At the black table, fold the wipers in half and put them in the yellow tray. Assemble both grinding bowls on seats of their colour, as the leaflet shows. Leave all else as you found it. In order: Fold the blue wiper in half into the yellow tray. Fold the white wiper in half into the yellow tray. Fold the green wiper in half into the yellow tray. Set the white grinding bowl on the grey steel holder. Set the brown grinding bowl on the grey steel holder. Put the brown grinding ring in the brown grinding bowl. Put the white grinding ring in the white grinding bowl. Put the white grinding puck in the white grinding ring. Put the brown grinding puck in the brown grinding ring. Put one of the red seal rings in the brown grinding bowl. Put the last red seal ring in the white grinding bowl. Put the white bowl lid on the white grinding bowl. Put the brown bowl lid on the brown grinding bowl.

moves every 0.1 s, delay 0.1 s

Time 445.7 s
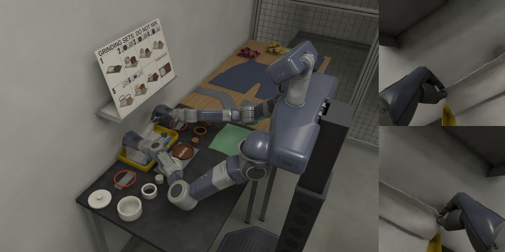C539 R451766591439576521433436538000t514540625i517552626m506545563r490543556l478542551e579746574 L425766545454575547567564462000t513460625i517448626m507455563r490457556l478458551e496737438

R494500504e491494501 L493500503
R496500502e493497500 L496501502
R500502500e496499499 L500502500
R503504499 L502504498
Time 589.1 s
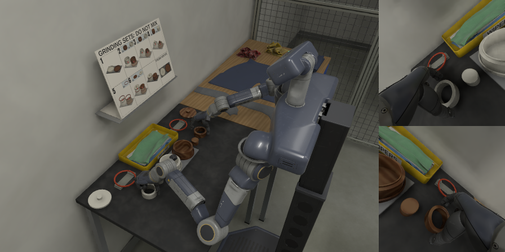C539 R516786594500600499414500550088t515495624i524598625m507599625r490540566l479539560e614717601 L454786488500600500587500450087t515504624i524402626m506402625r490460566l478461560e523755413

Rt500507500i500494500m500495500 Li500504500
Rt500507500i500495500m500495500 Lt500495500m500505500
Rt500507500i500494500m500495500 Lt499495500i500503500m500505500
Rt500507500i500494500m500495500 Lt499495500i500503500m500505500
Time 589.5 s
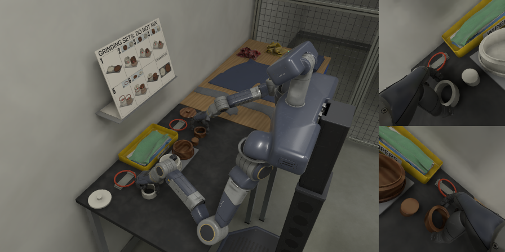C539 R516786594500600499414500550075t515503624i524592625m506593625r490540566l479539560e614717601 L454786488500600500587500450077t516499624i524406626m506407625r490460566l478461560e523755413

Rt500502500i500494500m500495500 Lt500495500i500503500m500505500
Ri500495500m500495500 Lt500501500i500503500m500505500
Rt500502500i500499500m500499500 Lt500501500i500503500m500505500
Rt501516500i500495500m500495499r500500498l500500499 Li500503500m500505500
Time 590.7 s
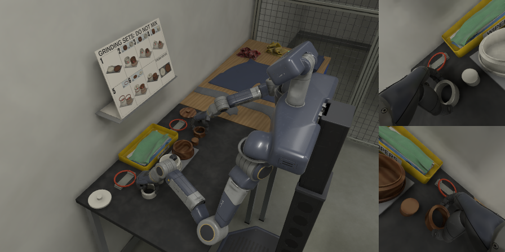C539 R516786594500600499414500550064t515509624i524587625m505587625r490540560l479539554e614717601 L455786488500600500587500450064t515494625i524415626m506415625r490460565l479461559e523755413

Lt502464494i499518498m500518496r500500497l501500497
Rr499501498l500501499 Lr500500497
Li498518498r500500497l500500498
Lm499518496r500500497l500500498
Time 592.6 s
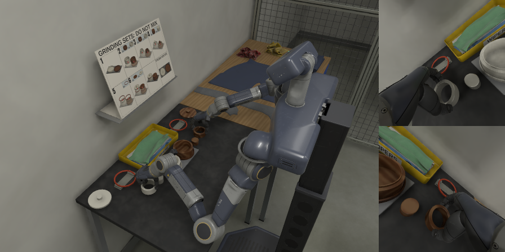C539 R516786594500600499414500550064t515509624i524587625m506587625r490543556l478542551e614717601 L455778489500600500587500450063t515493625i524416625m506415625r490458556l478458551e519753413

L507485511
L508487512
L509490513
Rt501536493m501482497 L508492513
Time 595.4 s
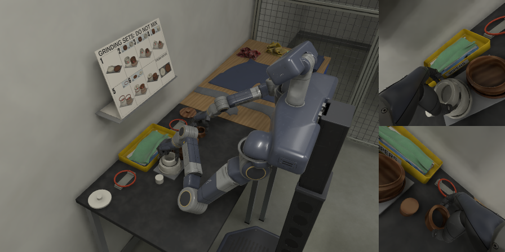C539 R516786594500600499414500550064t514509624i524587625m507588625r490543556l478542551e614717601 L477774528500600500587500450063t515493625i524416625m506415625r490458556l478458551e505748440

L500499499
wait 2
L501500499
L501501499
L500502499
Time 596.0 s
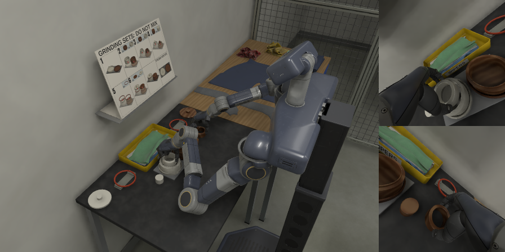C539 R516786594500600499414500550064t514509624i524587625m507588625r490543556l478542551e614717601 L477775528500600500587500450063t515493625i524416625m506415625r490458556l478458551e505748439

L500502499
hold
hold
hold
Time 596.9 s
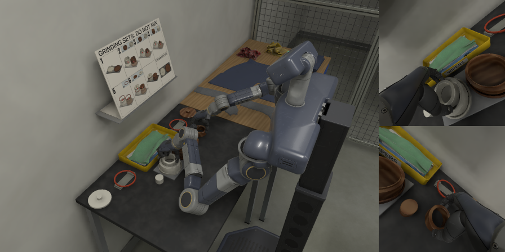C539 R516783594500600500413500550064t515509624i524587625m507588625r490543556l478542551e614715602 L477776528500600500587500450066t514496625i524415626m506414625r490458556l478458551e506749439

R498482494e496491503 L500499498500500499500t500508500i500489500m500490500r500501502l500501501
R496482491e493491503 L500496498t500506500i500491500r500502506l501502505
R495483489 L499493497l500501503
R493485487 L499492496l501502503
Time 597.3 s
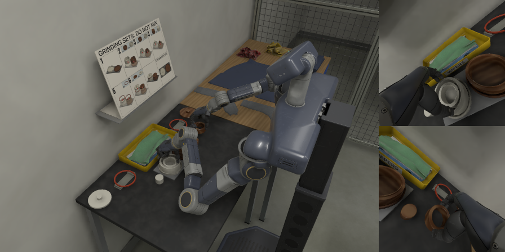C539 R515776592500600500413500550064t516509624i523587625m506587625r490543556l478542551e613711603 L477775528500600500587500450082t515502625i524405626m506405625r490459558l478459553e506748439

R493487487 L499493495r500500502l501501504e496496497
R493490487 L498495493500502500500r500500502e497497493
R492492486 L496498490500504500500r500500502e500500490
R492494485 L495500488500505500500r500500502l500500502e502501487
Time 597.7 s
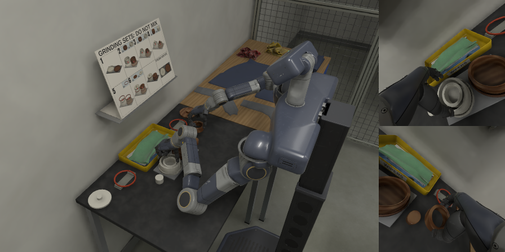C539 R512771587500600500413500549064t516509624i523587625m506587625r490543556l478542551e608709603 L476773526500600500586500449084t515503625i524404626m506404625r490460563l479461558e504747438

R492495485 L494500487501506500500r500500502
R492495484t502536492m500483497 L494499486501508500500
R491496483 L494499485500509500500r500500501
R491496483 L494500485500509500500
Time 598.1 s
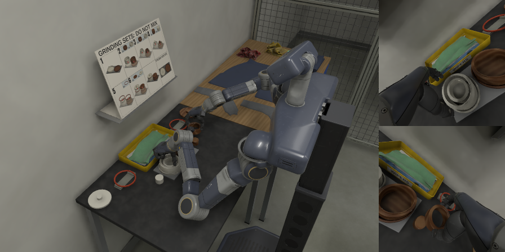C539 R508769580500600500413500549064t516509624i523587625m506587625r490543556l478542551e602710603 L473773521500600501581500441084t515503625i524404626m506404625r490460565l478461560e506748431

R491497483e483500498 L494500485500508500500
R491498483e481499497 L494500486500508500500
R491499484t501536492i499480498e482502496 L494500487500507500500
R491499484e484502496 L494502488500507500500
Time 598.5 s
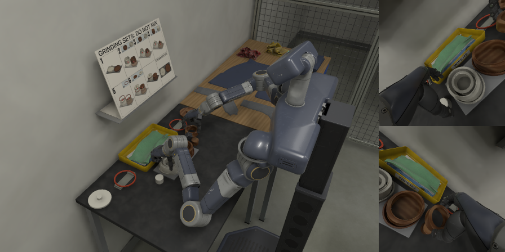C539 R504768573500600500413500549064t516509624i523587625m506587625r490543556l478542551e594710602 L470773515501600500572500431084t515503625i524404626m506404625r490460566l478461560e508748424

R492499484e483502495 L495504488500507500500
R492499484e483501495 L495506488500506500500
R492499484e483500495 L495507488500506500500
R491499484 L495507490500506500500
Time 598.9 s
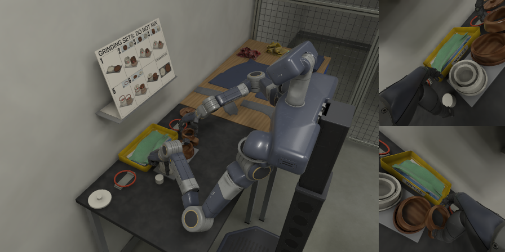C539 R500768566500600500413500549064t514509624i524587625m506588625r490543556l478542551e587711600 L467775510501600500565500424084t515503625i524404626m506404625r490460566l478461560e509748419

R491499484500500501500 L496507491500505500500
R492499484 L498505493500504500500
R493500485 L499503495501503500500
R493504486
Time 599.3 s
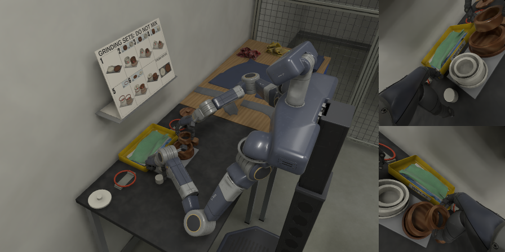C539 R496768559500600500413500549064t514509624i524587625m506588625r490543556l478542551e580712597 L465778506501600500559500419084t515503625i524404626m506404625r490460566l478461560e511749416

R494507487
R497509492e492503495
R500510497e496502497
R501509499
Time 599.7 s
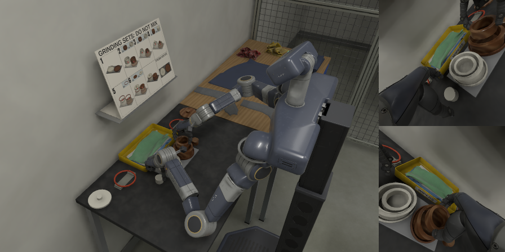C539 R493771554500600500413500550064t514509624i524587625m506588625r490543556l478542551e575714594 L465778505501600501558500418084t515503625i524404626m506404625r490460566l478461560e512749416

R501507500
R501503500
hold
hold
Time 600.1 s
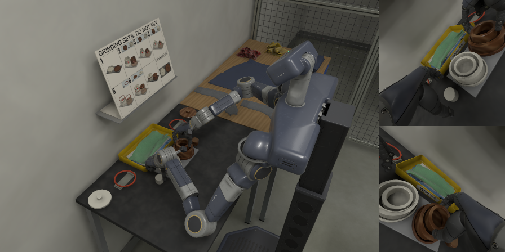C539 R493775554500600500413500549064t514509624i524587625m506588625r490543556l478542551e575715593 L465778505501600501558500418084t515503625i524404626m506404625r490460566l478461560e512749416

hold
hold
R502499501
hold
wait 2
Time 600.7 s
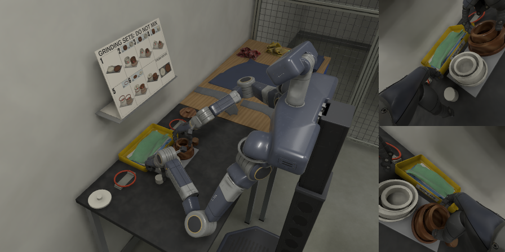C539 R493775554500600500413500550064t514509624i524587625m506588625r490543556l478542551e576715594 L465778505501600501558500418084t515503625i524404626m506404625r490460566l478461560e512749416

L501501500t500493500i500508500m500508500
L501502500t500489500i500511500m500512500
R500500500 L501504501499500501500t500490500i500511500m500511500
L502505501t500498500i500504500m500505500
R501501499 L502505501t500498500i500502500
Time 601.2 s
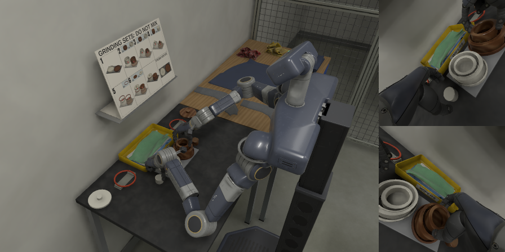C539 R493775554500600500413500550064t514509624i524587625m506588625r490543556l478542551e576715594 L465779506500600500558500418063t515493625i524414626m506415625r490460566l478461560e512749416

L501505500t500498500
R501500499 L501506500
R501500500500500499500 L501506500t500499500i500501500m500502500e499499499
R501501500t504536493 L501506499t501492499i499505499m500506499r500500498l501500498
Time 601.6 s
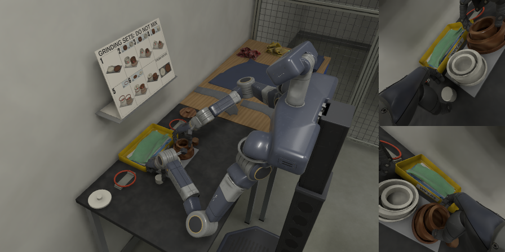C539 R493775554500600500413500550064t514509624i524587625m506588625r490543556l478542551e576716593 L465782506500600500558500418060t515491625i524416626m506416625r490460566l478461560e513750416

L500505499t500498500i500501500m500501500r500499500l501500500
R501500499 L501505500t500501500i500499500m500498500r500500501
L502504500l500500501
R501500500 L501503500
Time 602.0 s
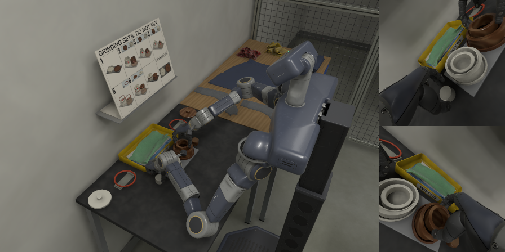C539 R493776554501600500413501550064t515509624i524587625m506587625r490543556l478542551e575716593 L465785506500600500558500418055t515488625i524418625m506418625r490460566l479461559e514750416

L500502499
hold
hold
hold
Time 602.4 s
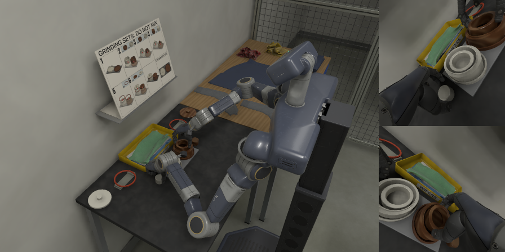C539 R493776554501600500413501550064t515509624i524587625m506587625r490543556l478542551e575716593 L465786506500600500558500418058t515490625i524417625m506417625r490460566l479461560e514751416

Rt501519498i499490499m501491499 Lt500495500i500505500m500505500
Rt500501500i500499500m500499500
Rt500499500i500502500m500501500 Lt500495500i500505500m500505500
Rt500498500i500503500m500503500 Lt500496500i500505500m500505500
Rt500498500i500504500m500504500 Lt500496500i500505500m500505500
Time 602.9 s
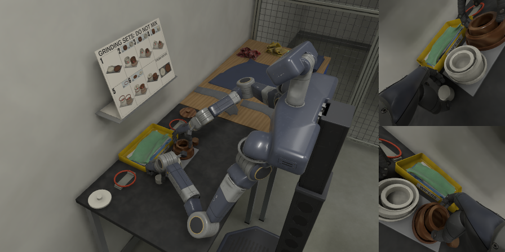C539 R493776554501600500413501550068t515506624i524589625m506589625r490543556l478542551e575716593 L465786506500600500558500418047t515485625i524423625m506422625r490460566l479461560e514751416

Rt500491499i500507500m500508500r500499502l500499501 Lt500496500i500505500m500505500
Rt500489500i500509500m500509500r500497503l501497503 Lt500496500i500505500m501505500
Rt500493500i500504500m500504500r500498506l501498505 Lt500500499i500505500m501505500
Rm500499500r500499504 Li500505500m500505500
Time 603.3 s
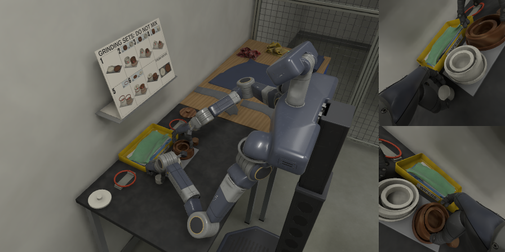C539 R493776554501600500413501549087t515496624i524597625m506598625r490540559l479539553e575716593 L465786506500600500558500418037t515481625i524429625m506429625r490460566l479461560e514751416

Rt500501500m500498500r500500503 Li500505500m500502500
Rr500500502l500500502 Lt501486498i499505498m500504498r500500499l500500499
Rr500500502 Lt502473494i499509497m499509496r500500497l501500497
Rr500500502l500500502 Lt503464489i498514495m499514494
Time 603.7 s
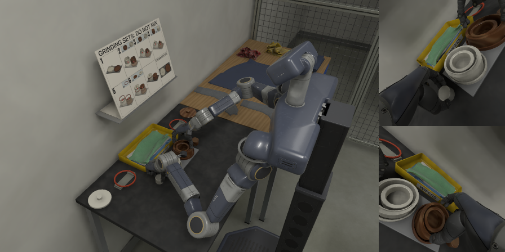C539 R493776554501600500413501550085t515497624i524597625m506596625r490540563l479539557e575716593 L465786506500600500558500418034t515481624i524432625m507431625r490460566l479461559e514751416

Rr500500502 Li498516495r500500497l501500497
Rr500500502l500500502 Li498518495m500516494r500500497l501500497
L501499500r500500497
Lr500500497l500500498
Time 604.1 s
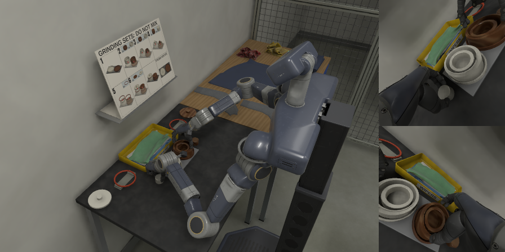C539 R493776554501600500413501550085t515497624i524597625m506596625r490540566l478539559e575716593 L465786506500600500558500418032t515478624i524432625m506431625r490460561l479461555e514751416

Lr500499497l500500498
R501497500
R502493500500500501500 Lt503467489r500499498l500499498
R503491502
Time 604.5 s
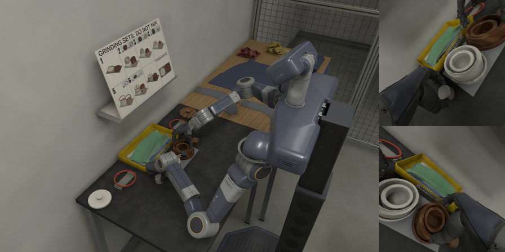C539 R493775554500600500413500549085t515497624i524597625m506596625r490540566l478539560e575716593 L465786506500600500558500418032t515479624i525432625m507431625r490460558l479461553e514751416

R503492504
R504495505500499500500 Lr500499499l500499499
R506497507500497500500
R508499509500495500500
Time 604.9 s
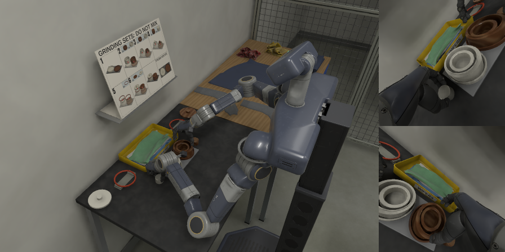C539 R494773556500600500413500548085t515497624i524597625m506596625r490540566l478539560e577715595 L465786506500600500558500418032t515479624i525432625m507431625r490459557l478459551e514751416

R510500510500494500500e516495508 Lr499499499l500499500
R511500511500493500500e518494509
R511499511500492500500e519495508
R511499511500492500500e520495508
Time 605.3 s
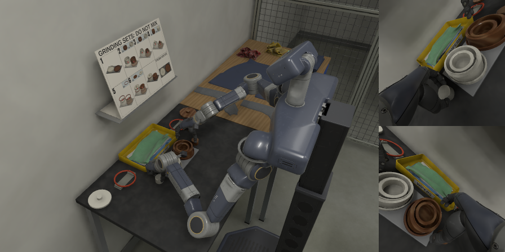C539 R498773561500600500408500540085t515497624i524597625m506596625r490540566l478539560e584713598 L465786506500600500558500418032t515478624i525432625m507431625r490458556l478458551e514751416

R511499511500491500500e519494507
R511500510500492500500e518494506
R509500510500493500500
R509501510500493500500
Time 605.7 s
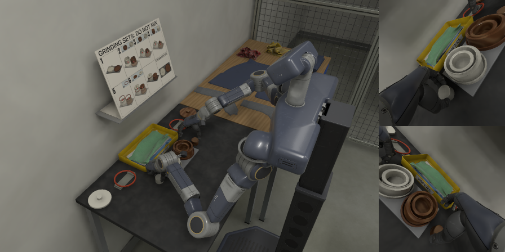C539 R502773566500600500404500528085t515497624i524597625m506596625r490540566l478539560e593710601 L465786506500600500558500418032t515479624i525432625m507431625r490458556l478458551e514751416

R509504509500493500500
R509505509500493501500
R508506509500494500500
R508507508500494500500
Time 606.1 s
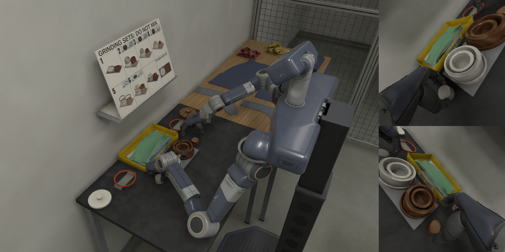C539 R506775570499600500401499517085t515497624i524597625m506596625r490540566l478539560e600709603 L465786506500600500558500418032t515479624i525432625m507431625r490458556l478458551e514751416

R507507507500494500500
R506506505500496500500
R505504503500497500500
R503502502
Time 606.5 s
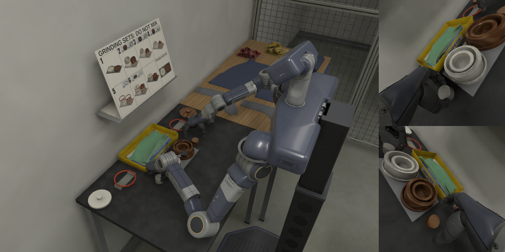C539 R508778573500600500400500510085t515497624i524597625m506596625r490540566l478539560e604708603 L465786506500600500558500418032t515479624i525432625m507431625r490458556l478458551e514751416

R502501501500499500500 Lt505467489i497518494r500499500
hold
hold
hold
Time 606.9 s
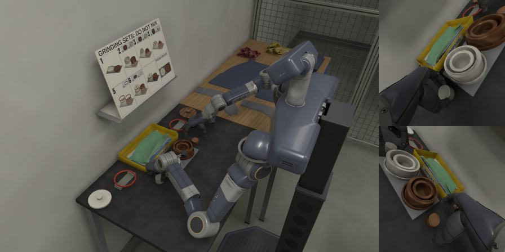C539 R509778574500600500400500508085t515497624i524597625m506596625r490540566l478539560e605708603 L465786506500600500558500418032t516479624i524432625m507432625r490457556l478458551e514751416

hold
R500499499
hold
hold
R501500499
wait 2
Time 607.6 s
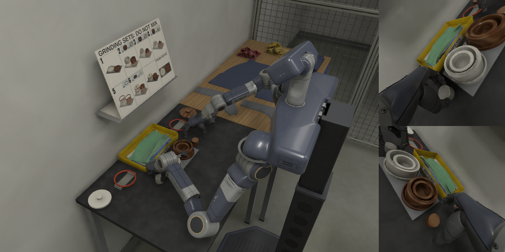C539 R508778573500600500400500508085t515497624i524597625m506596625r490540566l478539560e605708603 L465786506500600500558500418032t516479624i524432625m507432625r490457556l478458551e514751416

Rt500506500i500495500m500496500 L501496500
Rt500513500i500487500m500488500 L501493500
Rt500512500m500488500 L501489499
Rt500509500i500496500m500496499r500500499l501500499 L501486499
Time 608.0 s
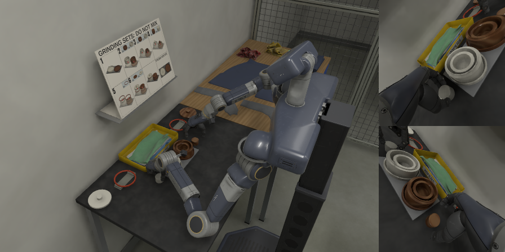C539 R508778573500600500400500508067t515506624i524587625m506588625r490540566l478539560e605708603 L465784506500600500558500418032t517479624i524432625m507432625r490457556l478458551e514750416

Rt500502500i500498500m500498500r500501500l501500500 L501483500t502467489
Rt500509500i499494500m500495500r500500499l500500499 L501483500
Rt501518498i499489499m500489498r500500497l500500498 L502483500
R501501499t500498500i500501500m500499500r500500501l500500501 L503483502
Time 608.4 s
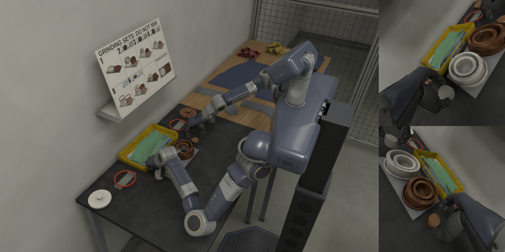C539 R508778573500600500400500508052t515515624i523581625m506582625r490540565l479539559e605708603 L465778506500600500558500418032t516479624i524432625m507432625r490457556l478458551e511748416

R501503499m500504500l500500501 L504483505
R501503499m500505501r500500502 L505484507
R501503500e497499500 L506488509500501500500
R501504500 L506492509
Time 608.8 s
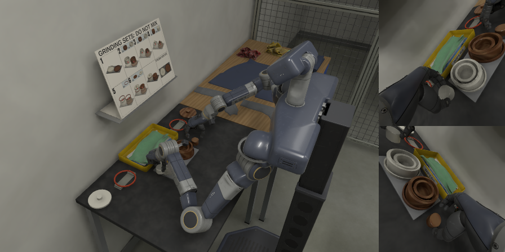C539 R509780573500600500400500508057t515511624i524583625m506583625r490540566l478539559e605709603 L467771509500600500558500418032t516479624i524432625m507432625r490457556l478458551e508746418

R500504499 L507494510
R500504499 L508495512e492495508
R501504499 L509496513
R501504499 L509497514
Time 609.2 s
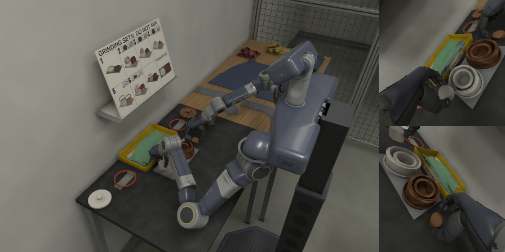C539 R508782573500600500400500508058t515510624i524584625m506583625r490540566l478539559e604709603 L470769514500600500557500418032t516479624i524432625m507432625r490457556l478458551e505744421

R501504499 L509498514
R501504499 L509499514
R501504499 L509499514
R501504499 L509500514
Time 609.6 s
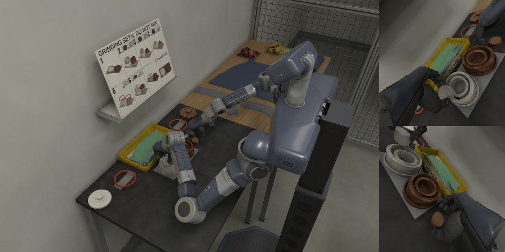C539 R508784573500600500400500508058t515510624i524584625m506583625r490540566l478539559e604711603 L473768521500600500557500418032t516479624i524432625m507432625r490457556l478458551e503744426

R501504500 L509502514
R501503500 L509504512
R501502499 L507507509
L505510505
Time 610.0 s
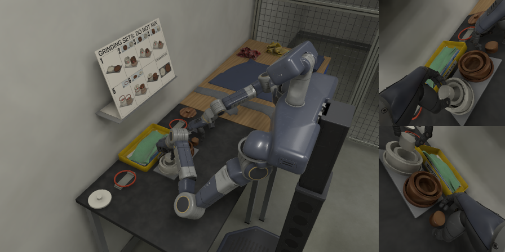C539 R509786573500600500400500508058t515510624i524584625m506583625r490540566l478539559e604712602 L477770527500600500557500418032t516479624i524432625m507432625r490457556l478458551e502744431

R500500499 L503511502e502502500
L501510500t501467489i497518494
L500508499
L500506499
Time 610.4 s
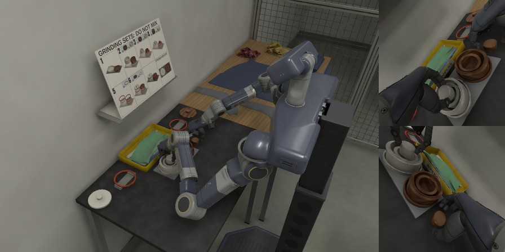C539 R508786573500600500400500508058t515510624i524584625m506583625r490540566l478539559e604713602 L478775528500600500557500418032t515479624i524432625m507432625r490457556l478458551e503745431

hold
hold
hold
Rt500506500i500495500m500495500 L501500498
L501502498501499500500
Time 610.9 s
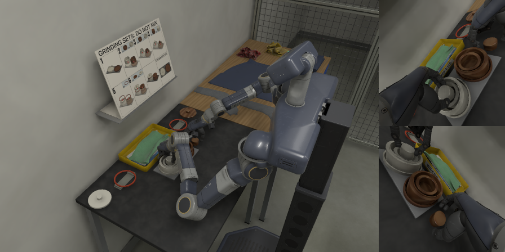C539 R508786573500600500400500508058t515510624i524584625m506583625r490540566l478539559e604713602 L477776528500600500557500418032t515479624i524432625m507432625r490457556l478458551e504746431

Rt500505500i500495500m500495500 L501502499
Rt500504500i500495500m500495500 L501501499
Rt500504500i500495500m500495500 L501501499
Rt500504500i500495500m500495500
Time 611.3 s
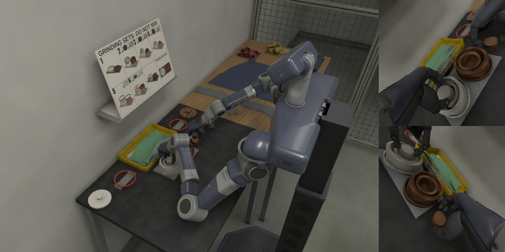C539 R508786573500600500400500508046t515517624i524577625m506577625r490540566l478539559e604713602 L477777528500600501558501418032t515479624i524432625m507432625r490457556l478458551e505747431

Rt500504500i500495500m500495500
Rt500499500i500495500m500495500
Ri500495500m500495500
Ri500495500m500501500
